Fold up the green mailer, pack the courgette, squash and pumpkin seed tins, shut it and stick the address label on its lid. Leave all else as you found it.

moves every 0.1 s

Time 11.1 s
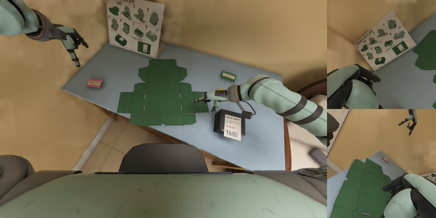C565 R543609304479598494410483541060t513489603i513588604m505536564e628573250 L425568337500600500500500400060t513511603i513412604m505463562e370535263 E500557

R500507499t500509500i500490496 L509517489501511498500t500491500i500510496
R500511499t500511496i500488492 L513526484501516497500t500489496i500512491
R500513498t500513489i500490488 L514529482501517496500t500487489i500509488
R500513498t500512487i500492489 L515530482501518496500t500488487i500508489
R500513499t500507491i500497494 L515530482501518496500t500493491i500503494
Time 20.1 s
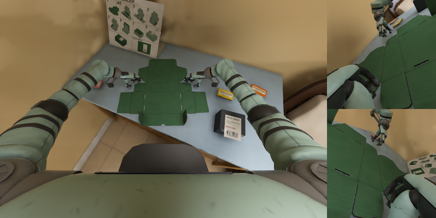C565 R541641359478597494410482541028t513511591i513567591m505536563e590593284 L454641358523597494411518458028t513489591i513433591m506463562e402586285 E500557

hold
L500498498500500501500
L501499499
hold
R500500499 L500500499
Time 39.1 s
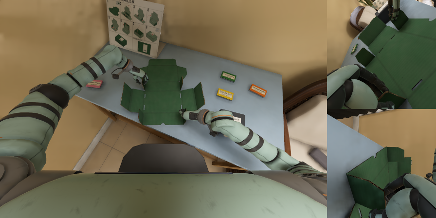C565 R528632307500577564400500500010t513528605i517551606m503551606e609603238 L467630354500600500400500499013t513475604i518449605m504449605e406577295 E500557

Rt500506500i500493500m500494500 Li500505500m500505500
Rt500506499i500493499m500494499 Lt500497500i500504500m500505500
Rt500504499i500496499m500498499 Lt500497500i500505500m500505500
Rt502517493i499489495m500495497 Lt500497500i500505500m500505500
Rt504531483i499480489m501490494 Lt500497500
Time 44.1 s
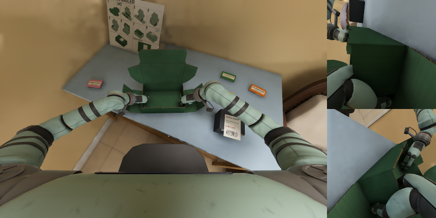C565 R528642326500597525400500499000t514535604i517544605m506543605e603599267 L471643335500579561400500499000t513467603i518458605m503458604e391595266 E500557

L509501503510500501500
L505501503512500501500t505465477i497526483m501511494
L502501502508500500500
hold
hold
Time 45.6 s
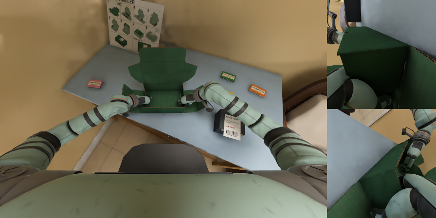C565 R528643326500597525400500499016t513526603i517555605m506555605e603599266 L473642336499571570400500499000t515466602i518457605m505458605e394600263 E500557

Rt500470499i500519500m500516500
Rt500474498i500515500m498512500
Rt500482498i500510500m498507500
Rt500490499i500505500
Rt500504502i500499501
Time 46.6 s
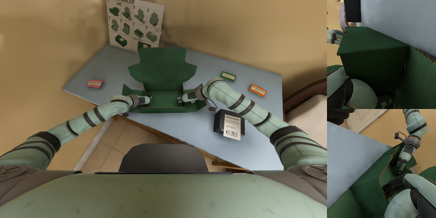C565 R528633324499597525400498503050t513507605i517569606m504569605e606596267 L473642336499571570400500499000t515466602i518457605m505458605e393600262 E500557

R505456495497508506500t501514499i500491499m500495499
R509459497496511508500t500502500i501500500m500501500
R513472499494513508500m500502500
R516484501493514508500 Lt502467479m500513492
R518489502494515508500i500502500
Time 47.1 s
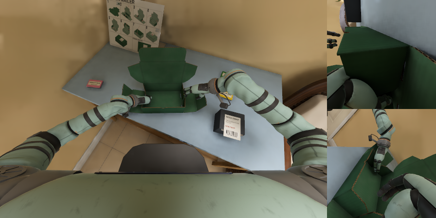C565 R535617323490598516405486526045t513510605i518568606m504569605e614589264 L473642336499572570400500499000t514466602i518457605m504459605e393600262 E500557

R519492502494515507500
R520494502494515507500
R520494502494515507500e509498482
R520495502494515507500
R520496502494515507500
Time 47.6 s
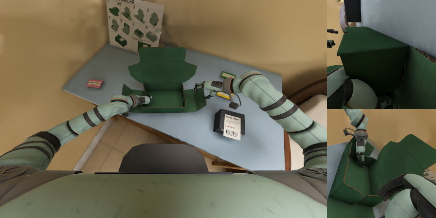C565 R546614324479597509419478554046t513510605i518569606m504569605e620586254 L473642336499572570400500499000t514466603i518457605m503459605e393600262 E500557

R520496503494515508500
R520497503494515508500
R520498502493514507500
R520499501493514507500
R520501501494515507500
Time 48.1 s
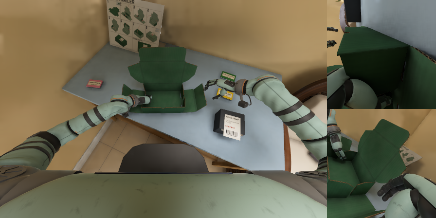C565 R557613325466594504441476577046t513510605i518569606m504569605e624584245 L473642336499572570400500499000t514466603i518457605m503459605e393600262 E500557

R518505501494515506500
R515512500494515506500e497508484
R511517499494516505500e494514484
R505521498494516504500 Lt502468480i497528481
R501523497494516504500
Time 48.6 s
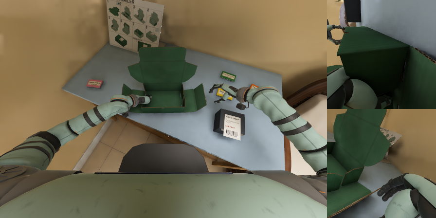C565 R563622325458590505470481593046t513510605i518569606m504569605e622588236 L473642336499572570400500499000t514466603i518457605m503459605e393600263 E500557

R498523497494516504500
R494524497494515504500
R489525497495513503500
R484524497496511502500
R480520498497508501500
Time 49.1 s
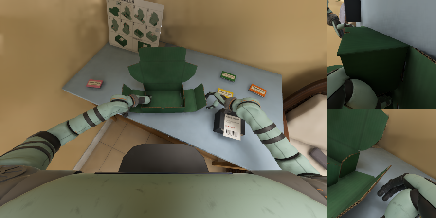C565 R558636324453588507495489599046t513510605i518569606m504569605e612600231 L473642336499572570400500499000t514466603i518457605m503459605e393600263 E500557

R482514499498504501500
R490506500
hold
hold
R497501499500501500500
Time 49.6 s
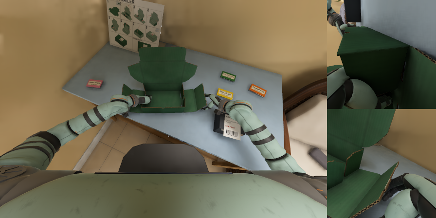C565 R554639324452588507497491600046t513510605i518569606m504569605e608605231 L473642336499572570400500499000t514466603i518457605m503459605e393600263 E500557

R494504499499502500500
R493504500499502500500
R493501500 Lt501468480
R493494500502497500500
R495488501504492499500
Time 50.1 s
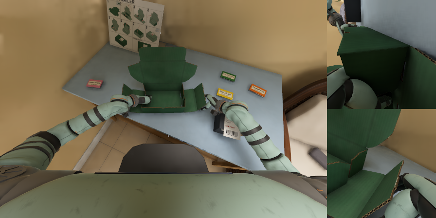C565 R551639324452588507496489599046t513510605i518569606m504569605e605607231 L473642336499572570400500499000t514466603i518457605m503459605e393600263 E500557

R496487502506488500500
R496488502508485501500e516485508
R495489502509484502500e516484510
R494490502509483502500e517482513
R494491502509483501500
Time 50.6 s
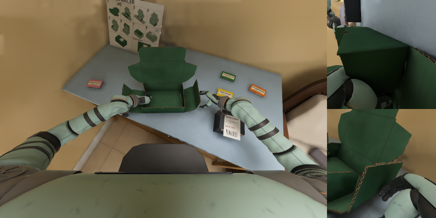C565 R548634325449586506468474591046t513510605i517568605m504569605e613599237 L473642336499572570400500499000t514466603i518457605m503459605e393600263 E500557

R494491503509484501500
R493492503509484501500
R493493503509484501500
R492493503509484502500i501501500
R490494503510484502500
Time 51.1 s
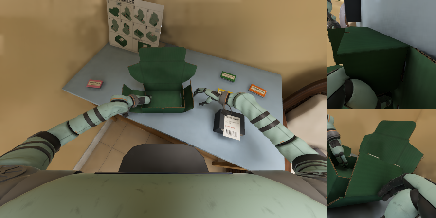C565 R545630327445583505444458572046t513510605i517568605m504569605e615596244 L473642336499572570400500499000t514466603i518457605m503459605e393600263 E500557

R489494504510484502500i501502500
R489495504510484501500
R489496504510484501500
R489496504509484502500i501502500
R487497504509485502500 Lt500468481i497528481m501513491
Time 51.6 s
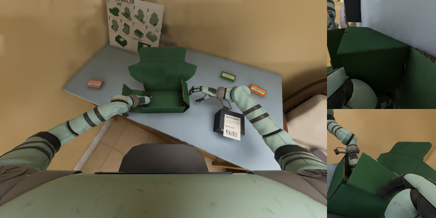C565 R539628329441581503428445542046t513510605i518569605m504569605e608601251 L473642336499572570400500499000t514466603i518457605m503459605e393600262 E500557

R485497505510485501500
R484498505510485501500
R483498504510485500500i500501500
R479498502509486498500
R476498500507488495500
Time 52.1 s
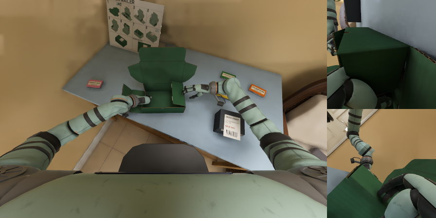C565 R530627331440580502420441510046t513510605i519570605m504567604e601603262 L473642336499572570400500499000t513467603i518458605m504459605e393600262 E500557

R477500498505491491500i499500500
R481501497503494487500i499499500m500501501
R487502498501497484500m500501501
R493503499499499482500
R495503500499500481500
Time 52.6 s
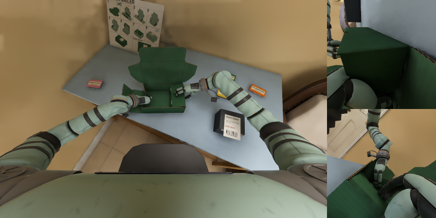C565 R523630330465594500406465502047t513510605i518569605m504570606e600598271 L473642336499572570400500499000t513467603i518458605m504459605e393600262 E500557

R496504500500500481500m500499500
R497506500500500481500
R498508500499500483500
R499506500499500490500m500498500
R500502500500500496500
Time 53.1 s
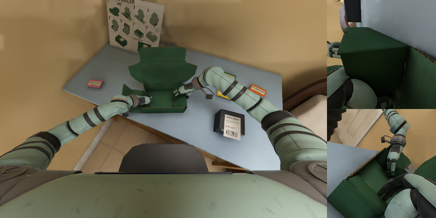C565 R523633330491600500400491502047t513510605i518569605m504570605e600592279 L473642336499572570400500499000t513467603i518458605m504459605e394600262 E500557

hold
hold
R499501501500498498500t500503500i500497500m500499500
R498502502500497497500t500505500i500495500
R498501502500498498500i500498500
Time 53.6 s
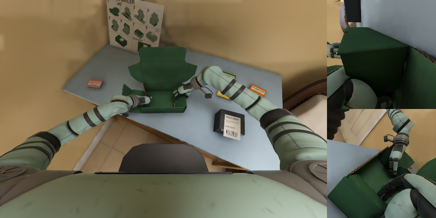C565 R523634330494600500400494499044t513511605i518567605m504569606e598591281 L473642336499572570400500499000t513467603i518458605m504459605e394600262 E500557

R499500501500499499500t500506499i500496499m500497499
R501501500500499498500t500507499i500496500
R502503500500500497500t500509499i500494500m500496500
R503505500500500497500t500509499i500493500m500496500
R503505500500500498500i500492499m500496500
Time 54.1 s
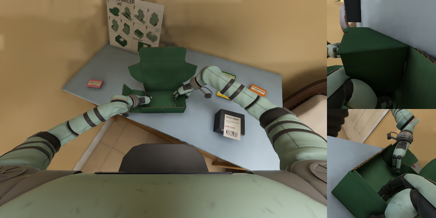C565 R524636331498600500400498498034t513519604i518564605m504565605e598591281 L473642336499572570400500499000t513467603i518458605m504459605e394600262 E500557

R503504500500500498500t500506499i500491499m500495499
R503504499500500498500t500505499i499491498
R503504499m500496500
R504504500t500504500i500492499m500497500
R505504500
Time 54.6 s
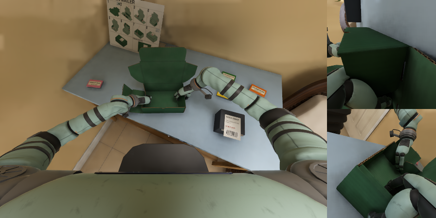C565 R525638331500600500400500498025t513523603i517560605m504561605e598591281 L473642336499572570400500499000t513467603i518458605m504459605e394600262 E500557

R505504500
R504504500t500503499i500494499
R504504500t500504499m500498500
Rt500504499i499494499
Rt500504499i499493499m500497500
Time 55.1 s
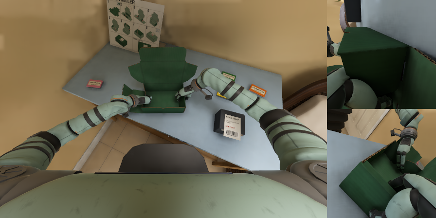C565 R526639331500600500400500498019t513528603i518559605m504560605e598591280 L474642336499572570400500499000t513467603i518458605m504459605e394600263 E500557

Rt500507498i500489498m500494499
Rt501508498
Rt501509497i500488497m500494498
Rt501509497
R503501500t501510497i499488497m500495499
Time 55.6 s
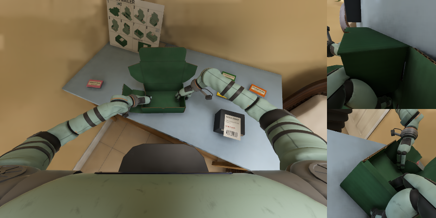C565 R527639331500600500400500498014t513530602i518557605m504557604e598591280 L473642336499572570400500499000t513467603i518458605m504459605e394600262 E500557

R503502500m500495499
R504502500t501510496i499487496m500494498
R504502500t501512496i499485496m500492498
R504503500t501512495i500484495
R504503500t502512495i500484495
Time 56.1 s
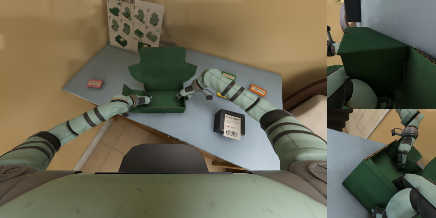C565 R528640331500600500400500498008t513534601i518554605m503555605e599592280 L474642336499572570400500499000t513467603i518458605m504459605e394600263 E500557

R504503500t502512495m500493497
R504503500t502512495i499484494m500493497
R504503500t501512495i499483494m501492497
Rt501512495
Rt502513494i499482493
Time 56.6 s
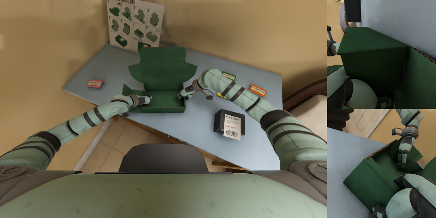C565 R528640331500600500400500498005t513536600i518553605m504554604e599592280 L474642336499572570400500499000t513467603i518458605m504459605e394600263 E500557

Rt502513494m500492497
Rt502514494i499482493
Rt502514493 Lt500472485i497524485m500511493
Rt502513494 Lt499487495i499511495m500505497
Rt501507497i499487495m500495498 Lt500501500i500499500m500499500
Rt500502500i499490497m500497499
Rt500498501i500492497m500498499 Lt500501500i500499500m500498500
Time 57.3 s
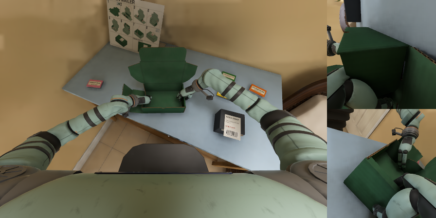C565 R528640331500600500400500498005t513535601i517553605m504553604e599592280 L473642336499572570400500499000t514469603i518456606m504457605e394600263 E500557

Rt500497501i500494498 Lt500502500i500498500m500498500
Rt500497501i500495498m500499499 Lt499504500i500495500m500495500
Rt500497501i500496499 Lt499511500i500487499m500487500
Rt500499501i500497500m500500501 Lt499519500i500484499m500483500
Rt500499501m500500501 Lt499520500i500486500m500485500
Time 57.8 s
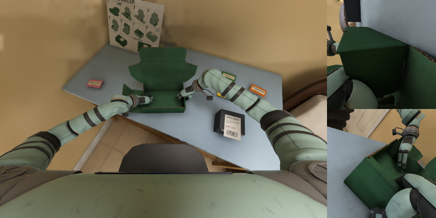C565 R528641331500600500400500498010t513532603i518554605m504555604e599592279 L473642336499572570400500499028t513483604i518442605m504442605e394600262 E500557

Rt500499500i500497499 Lt500516500
Lt500510500m499497500
Rt500499500m500499500
Rt500499500 Lt500501500
Rt500499500 L500501501t500498500
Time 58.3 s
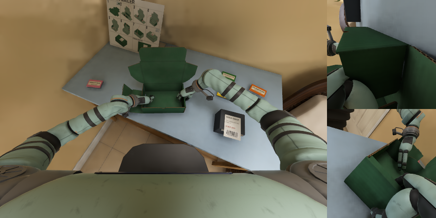C565 R528641331500600500400500498012t513531603i518554605m504555605e599592279 L473642336499572570400500499046t513495604i518437605m503437605e394600262 E500557

L500498500501500500500t500496500
Rm500499499 L500495499500500500500t500495501
Rt500501501i500497500m500499500 L500488497497499500500t500494501
Rt500501500m500499500 L501481495494498500500t500495501
L502476493492498499500t500496500
